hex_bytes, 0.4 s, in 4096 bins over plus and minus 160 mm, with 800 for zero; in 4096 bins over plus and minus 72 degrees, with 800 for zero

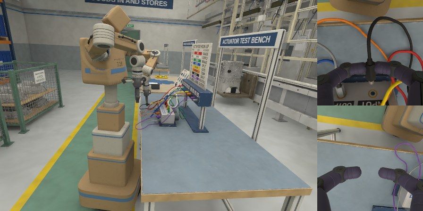R -112 311 982, 0 100 0, -19 0 98, 24, tips 0 -21 130, 0 20 131. L -75 485 1443, 8 100 1, -10 0 100, 8, tips 0 13 129, 0 -12 129. Base. Camera 550, 2 32 95, 100 -5 0

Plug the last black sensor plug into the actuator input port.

800800800800800800CED80080080080080080065281393D800800800FFF800800800800800800800800800
